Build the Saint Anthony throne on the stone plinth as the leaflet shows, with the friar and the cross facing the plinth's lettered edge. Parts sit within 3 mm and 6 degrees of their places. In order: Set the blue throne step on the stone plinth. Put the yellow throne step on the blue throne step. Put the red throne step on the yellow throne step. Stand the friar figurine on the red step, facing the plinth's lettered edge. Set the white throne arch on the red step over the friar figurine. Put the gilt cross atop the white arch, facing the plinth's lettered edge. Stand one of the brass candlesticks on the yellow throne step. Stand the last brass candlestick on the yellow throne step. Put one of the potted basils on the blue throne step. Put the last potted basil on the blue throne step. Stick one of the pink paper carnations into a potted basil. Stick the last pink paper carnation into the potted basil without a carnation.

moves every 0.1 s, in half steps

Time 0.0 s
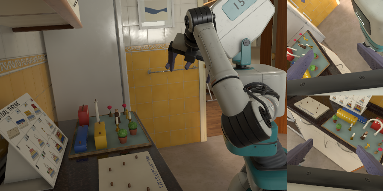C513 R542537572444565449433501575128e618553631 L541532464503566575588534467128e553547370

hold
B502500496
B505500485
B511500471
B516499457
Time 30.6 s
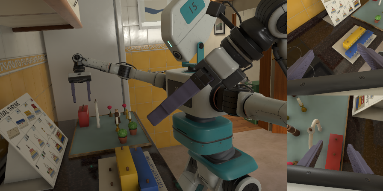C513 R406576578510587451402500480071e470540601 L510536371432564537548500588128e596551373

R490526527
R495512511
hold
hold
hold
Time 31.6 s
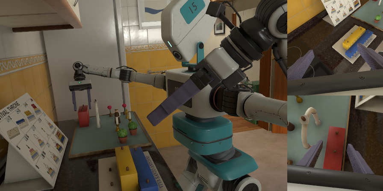C513 R405589578510587453402500480071e471546604 L510536371433564537548500588128e596551373

R501530494
R500516496
hold
R500500500
R500500500500500500460
R500500500500500500460
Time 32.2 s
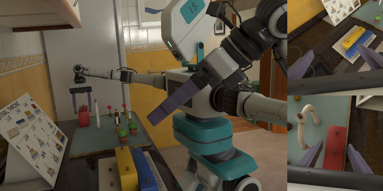C513 R405592578510587452402500480071e472548606 L510536371433564537548500588128e596551373

R500500500500500500460
R500500500500500500460
R500500500500500500460
R500500500500500500490
R500500500500500500490
R500500500500500500490
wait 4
R503490494
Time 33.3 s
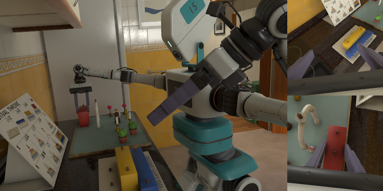C513 R405592578510587452402500480049e472548606 L510536371433564537548500588128e596551373

R506478481
R516470452
R523468426
R529470407
R535474398
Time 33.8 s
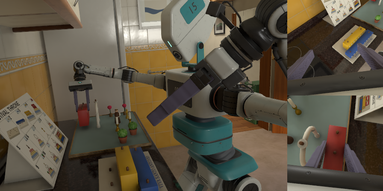C513 R410586563509588453402500480049e474547609 L510536371433564537548500588128e596551373

R537480396
R534482394e497490492
R534482392
R534482394
R534484394
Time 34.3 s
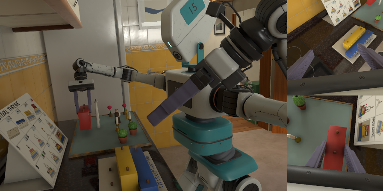C513 R419581534510588453402500480049e472546606 L510536371433564537548500588128e595551373

R535486396
R536484394
R536484394
R537486396e477484452
R535486396e479476446
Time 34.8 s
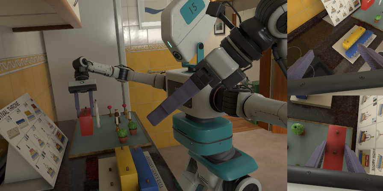C513 R429578506510588453402500480049e466542594 L510536371433564537548500588128e596551373

R537486396
R536486394498500502500
R537486396
R537484396
R537484396
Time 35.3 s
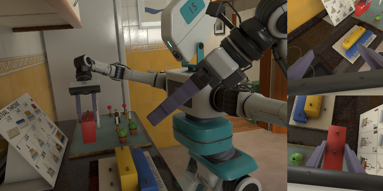C513 R439575477509587452402499480049e461537575 L510536371433564537548500588128e596551373

R541486396
R543488398
R545492399e506480417
R547500401e511484419
R551508403e513494420
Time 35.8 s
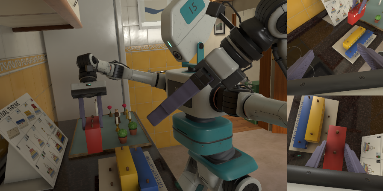C513 R450573449509588452402499480049e461532552 L510536371433564537548500588128e596551373

R551516405498500500500e517496420
R549524405
R546530409
R543536418
R529536441
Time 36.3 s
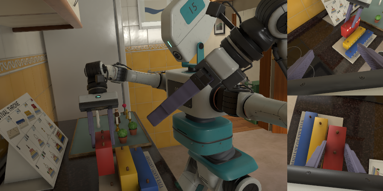C513 R463580424509587452402499480049e467534530 L510536371433564537548500588128e596551373

R515532466
R505518489
hold
R500498502
hold
hold
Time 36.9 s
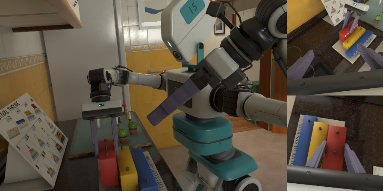C513 R466585419509587452402499480049e468536526 L510536371433564537548500588128e596551373

R504500502
R506502501502500500500
R504504502
R502504500
R500508500
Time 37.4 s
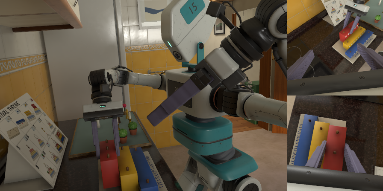C513 R466586419509587452402499480049e468536525 L510536371433564537548500588128e596551373

R500514502
R500514502
R500512500
R500506500
hold
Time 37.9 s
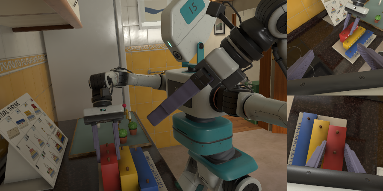C513 R467589419509587452402500480049e468538526 L510536371433564537548500588128e596551373

hold
R500502500500500500522
hold
hold
hold
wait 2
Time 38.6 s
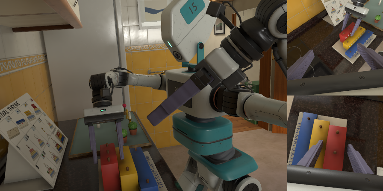C513 R467589419509587452402500480071e468538526 L510536371433564537548500588128e596551373

R500488504
R501470508
R502450522
R508436543
R514440567500500498464
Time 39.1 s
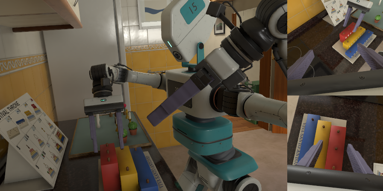C513 R467580424509587452402499480071e467533531 L510536371433564537548500588128e596551373

R520456587498502498500
R521474598496502498500
R520486605494504499500
R516492607492504497500
R512494607492504497500e497508621
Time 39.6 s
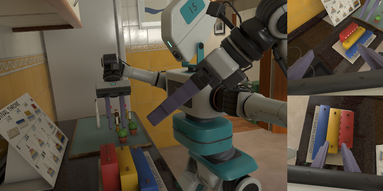C513 R472572450508584447401499484035e461530560 L510536371432564537548500588128e596551373

R508494608494504499500e507510620
R506494608494504499500e515518619
R504494608494502497500e523526618
R502494608492502497500
R500496606492504499500
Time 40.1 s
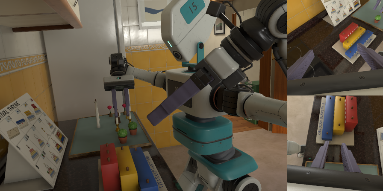C513 R474570480506579440401498487035e467536593 L510536371432564537548500588128e596551373

R498496607494504499500
R496496607494504497500
R494496609492504497500
R492496609492504499500
R490498607494504499500
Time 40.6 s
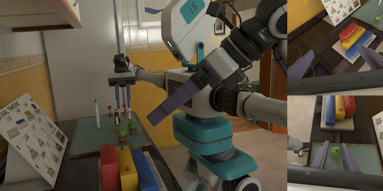C513 R473569509504574433400498492035e487547621 L510536371433564537548500588128e596551373

R486500608494504497500
R484500608492504497500
R482500608492504499500
R478504607492504499500e585528530
R474508605494504499500e570530520 Le498500498
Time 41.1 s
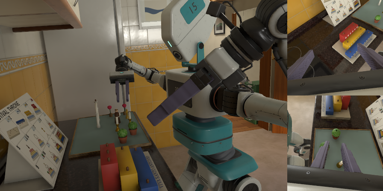C513 R469569538502568427400499497035e514556636 L510536371433564537548500588128e596551373

R470510605494504499500
R467512603494502499500
R463520602496502498500
R461528594
R460536586
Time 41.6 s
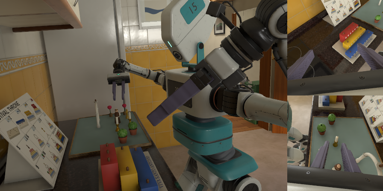C513 R460573565501564423400500499035e525560638 L510536371433564537548500588128e596551373

R466540565e494504499
R477540534
R487530511
hold
R500504500
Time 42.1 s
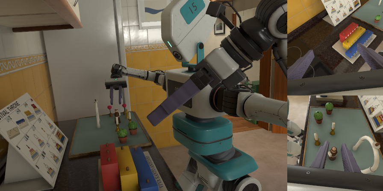C513 R455581574501564423400500499035e525560638 L510536371433564537548500588128e596551373

hold
hold
R499516492
R501534486
R501542484
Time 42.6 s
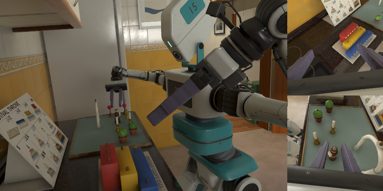C513 R455586572501565424400500499035e526560638 L510536371433564537548500588128e596551373

R501540484
R501536486
R499528490
R499516494
hold
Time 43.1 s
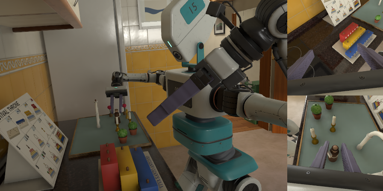C513 R455593569501564424400500499035e527560638 L510536371433564537548500588128e596551373

hold
R500500500500500500477
hold
hold
hold
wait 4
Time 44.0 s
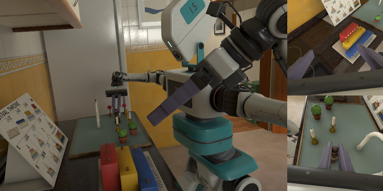C513 R455593569501564423400500499016e527560638 L510536371433564537548500588128e596551373

R502486498500500500495
R505466491
R513444467
R521432444500502500500
R527430425500506500500e486504497
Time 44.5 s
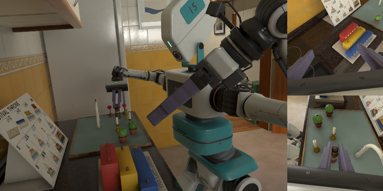C513 R457582562500565424400500500016e525559638 L510536371433564537548500588128e596551373

R530434417498508500500
R532440413498508500500
R534444410498508498500
R533448406498508498500
R531450405498508500500
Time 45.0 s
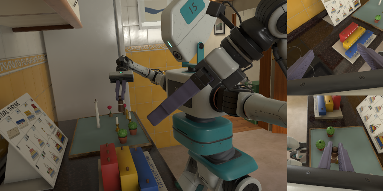C513 R466567538494565424400500508016e517558636 L510536371433564537548500588128e596551373

R531454405498510500500
R531456405498510500500
R531458403498510498500
R529460401498508498500e409454450
R529464399498508500500e410444438
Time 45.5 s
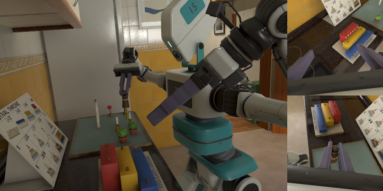C513 R474555512488565425401500516016e495548627 L510536371433564537548500588128e596551373

R527468397498510500500e415434424
R524474395498510498500
R522478393498510498500
R516486392498510500500
R512494390498510500500
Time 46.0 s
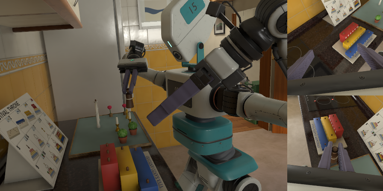C513 R480548483481565426403500525016e474530601 L510536371433564536548500588128e596551373

R504500391498510500500e470442390
R496508392498510500500e478452392
R488514393498510500500e482468391
R478520394498510498500e488478395
R466520395498510500500
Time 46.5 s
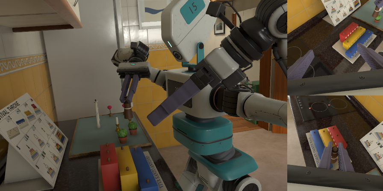C513 R479551454475564428406500533016e468518571 L510536371433564536548500588128e596551373

R458516397498510500500
R453514400500508500500
R449514402
R450524414498502500500
R453536430498502500500
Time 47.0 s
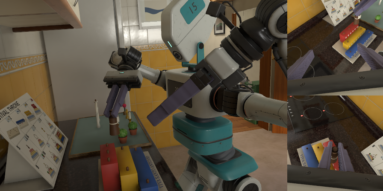C513 R468556427471565429407501538016e467520547 L510536371433564536548500588128e596551373

R466542457
R482540482
R492526497
hold
hold
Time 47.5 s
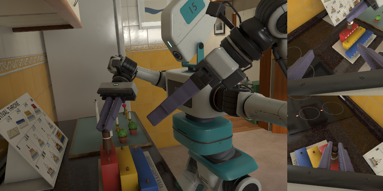C513 R464563421471564429408500538016e466524541 L510536371433564537548500588128e596551373

hold
hold
R498500500
R498500500
R498500500
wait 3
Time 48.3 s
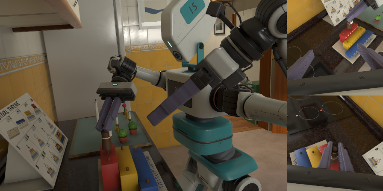C513 R464563421471564429408501538016e466525542 L510536371433564537548500588128e596551373

R500504500
R500510500500498500500
R500514500
R500516500
R500514500
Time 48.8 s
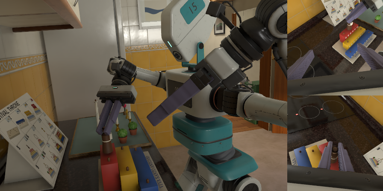C513 R464566421471564429407501538016e465526542 L510536371433564537548500588128e596551373

R500512502
R500506502
R500504500
R500502500
hold
R500502500500500500522
hold
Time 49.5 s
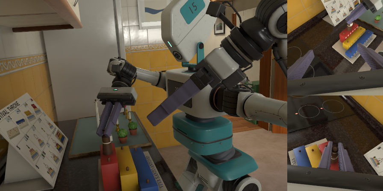C513 R464567421471564429407500538016e465527542 L510536371433564537548500588128e596551373

hold
hold
R500496502
R503480510e505482512
R504462522
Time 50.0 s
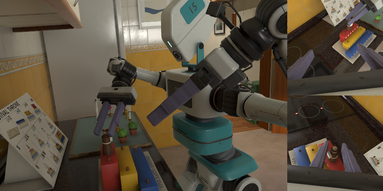C513 R464566422471564429407501538038e465525543 L510536371433564537548500588128e596551373

R502444544
R498436564500498500494
R492442585500496500500
R485456598500494500500
R479472602500492500500
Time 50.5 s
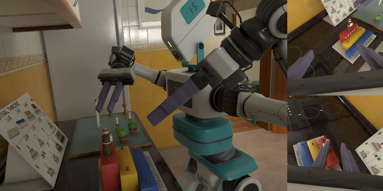C513 R463552440473563427406500535032e465521562 L510536371432564537548500588128e596551373

R476484605502490500500
R474494605502488500500
R472498605502486500500e512538605
R470502605502486500500e519542601
R470502605502488498500e525546594
